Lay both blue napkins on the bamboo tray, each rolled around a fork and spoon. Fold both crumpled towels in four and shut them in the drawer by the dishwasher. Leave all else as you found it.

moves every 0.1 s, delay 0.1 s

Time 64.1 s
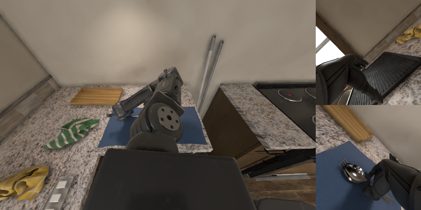C546 R445646363500600500494500600000t514530590i516544592m505538554r492535549l482535544e512568356 L401623179448585504585552494081t513510603i518411604m503410605r489410602l476412586e500610126 E414546

Rt500497500i499503500
hold
hold
Rt500498500i499504500m500499502r500500502l500499502
Rt500497500i499506500m500499504r500499504l500499503
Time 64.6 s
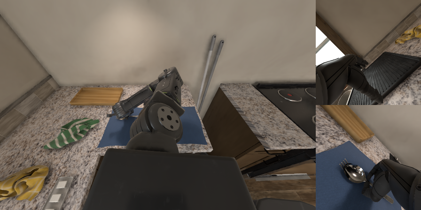C546 R445646363500600500494500600003t514527590i515548592m505538554r492535549l482535544e512568356 L401622179448585504585552494081t513510603i518411604m503410605r489410602l476412586e500610126 E414546

Rt500499500m500500505r500499503
Rm500500505l501499504
Rt500498500i500503500m500500504r500500502
Rm500500502l500500501
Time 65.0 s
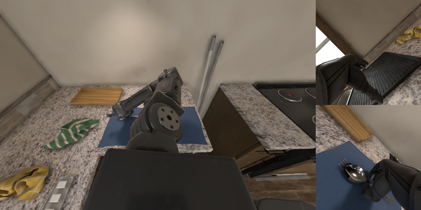C546 R445646363500600500494500600007t514525590i515553592m505537559r492534552l482534547e512568356 L401622179448585504585552494081t513510603i518411604m503410605r489410602l476412586e500610126 E414546

Rm500500502l500500501
Rr500500502
hold
hold
R501489500e502496500
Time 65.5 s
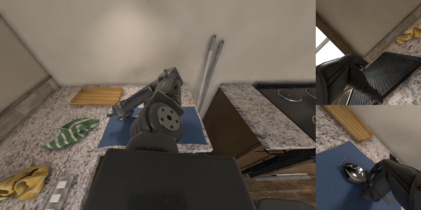C546 R445646363500600500494500600010t514523590i515555592m505537562r492534555l482533550e512568356 L401622179448585504585552494081t513510603i518411604m503410605r489410602l476412586e500610126 E414546

R500482500e504488502
R500482500e503490501
Re501493501
hold
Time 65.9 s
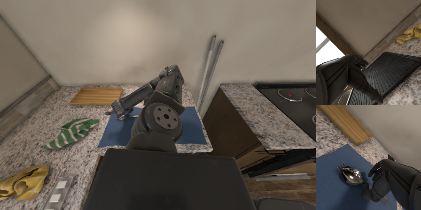C546 R445641363500600500494500600010t514523590i515555592m505537562r492534555l482533550e513565356 L401622179448585504585552494081t513510603i518411604m503410605r489410602l476412586e500610126 E414546

hold
hold
R506498506501500500500i500499499
R513497513502501500500t500501500
R522496524503501500500i500499500
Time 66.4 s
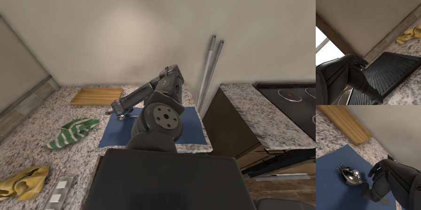C546 R445641363500600500494500600010t514523590i515555592m505537562r492534555l482533550e513565356 L401623179448585504585552494081t513510603i518411604m503410605r489410602l476412586e500610126 E414546

R529495533503501500500e542518482
R534494538502501500500e546518478
R535492540e544520475
R536491540e539519474
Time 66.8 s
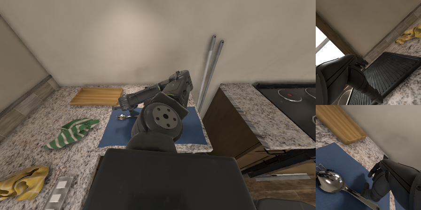C546 R453640373500600502495498600009t514524590i515555592m505537562r492534555l482533550e525570351 L401622179448585504585552494081t513510603i518411604m503410605r489410602l476412586e500610126 E414546

R535491540e533523473
R535492541e527525473
R534494541e520526475
R534496540e514527477
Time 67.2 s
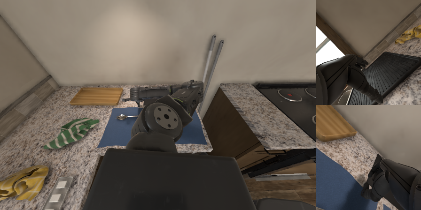C546 R464637387500600502495498600009t514524590i515554592m505537562r492534555l482533550e537577342 L401622179448585504585552494081t513510603i518411604m503410605r489410602l476412586e500610126 E414546

R534498540e508527479
R535500540e503527482
R535501540e498526485
R535502540e494524489
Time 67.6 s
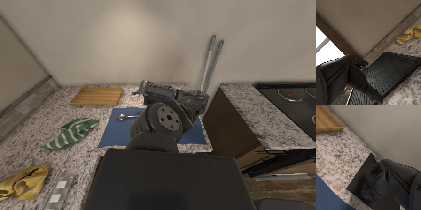C546 R475636401500600502495498600009t514524590i515554592m505537562r492534555l482533550e541585335 L401622179448585504585552494081t513510603i518411604m503410605r489410602l476412586e500610126 E414546

R534503540e492516495
R533504540500500500500
R534505540
R534506540
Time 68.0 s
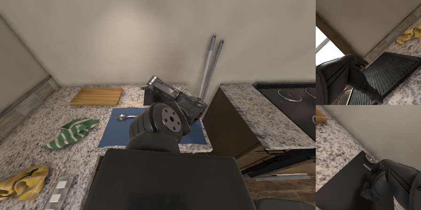C546 R487637414500600502495498600009t514524590i515554592m505537562r492534555l482533550e539591333 L401622179448585504585552494081t513510603i518411604m503410605r489410602l476412586e500610126 E414546

R533506539500501500500
R531507537
R527506533
R522505526500500499500
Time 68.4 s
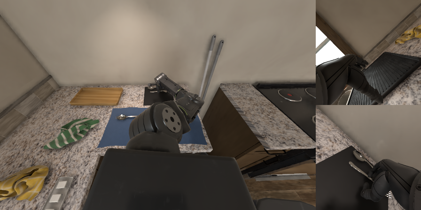C546 R498640427499600500496500600009t514524590i515554592m505537562r492534555l482533550e535589337 L401623179448585504585552494081t513510603i518411604m503410605r489410602l476412586e500610126 E414546

R516504519
R509502511
hold
hold
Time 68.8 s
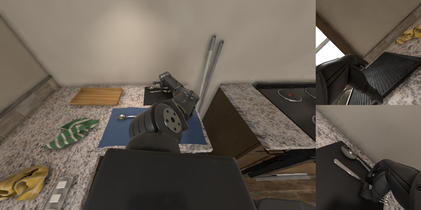C546 R505642435500600499496500600009t514524590i515554592m505537562r492534555l482533550e531587341 L401623179448585504585552494081t513510603i518411604m503410605r489410602l476412586e500610126 E414546

hold
R500501500
R500504501
R500507502
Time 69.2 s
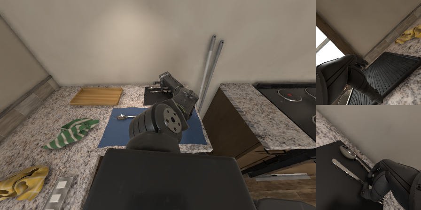C546 R505643435500600500496500600009t514524590i515554592m505537562r492534555l482533550e530587342 L401623179448585504585552494081t513510603i518411604m503410605r489410602l476412586e500610126 E414546

R499509502501500500500
R499510501
R500510500
R500508499
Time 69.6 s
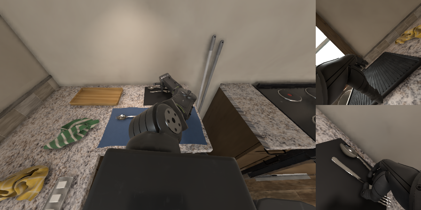C546 R505646436500600501496500600009t514524590i515554592m505537562r492534555l482533550e528588342 L401623179448585504585552494081t513510603i518411604m503410605r489410602l476412586e500610126 E414546

R500506499
R500503499
hold
hold
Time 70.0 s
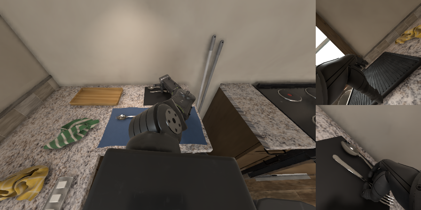C546 R505648436500600501496499600009t514524590i515554592m505537562r492534555l482533550e527589342 L401623179448585504585552494081t513510603i518411604m503410605r489410602l476412586e500610126 E414546

hold
R500499498t500504500i500495500
hold
Ri500495500
Rt500497500i501495500
Ri501495500
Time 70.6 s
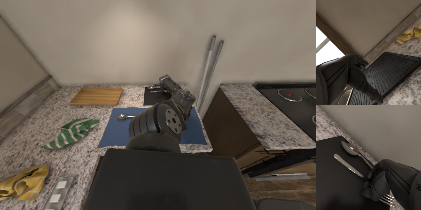C546 R505648436500600501496499600004t514527590i515550592m505537562r492534555l482533550e527589342 L401623179448585504585552494081t513510603i518411604m503410605r489410602l476412586e500610126 E414546

Rt500497500i501495500
hold
Rt500503499i500498498m500500499
Rt501506498i501497497m500500497r500500497l500500498
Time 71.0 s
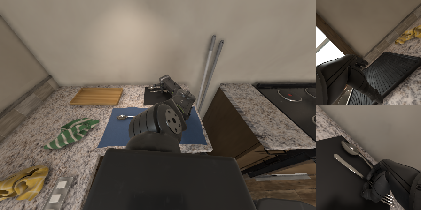C546 R505648436500600501496499600004t514524590i516545592m505537562r492534555l482533550e527589342 L401623179448585504585552494081t513510603i518411604m503410605r489410602l476412586e500610126 E414546

hold
Ri500497499m500500497
Rm500500497r499500498l501500498
R500497499r499500498
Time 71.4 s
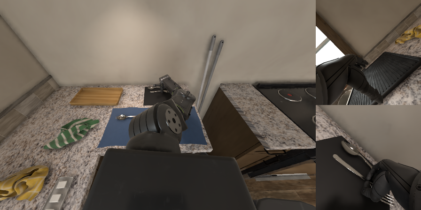C546 R505648436500600501496499600000t515528589i517543590m505537559r492534552l482533548e527589342 L401623179448585504585552494081t513510603i518411604m503410605r489410602l476412586e500610126 E414546

R501495499t500503500i501496499m500500497r500500498l500500498
R501493499r500500498l500500498
R500491499t500504499i501496498m500500498r500501498
R500489499t500505499i501496498m500501498l500501498
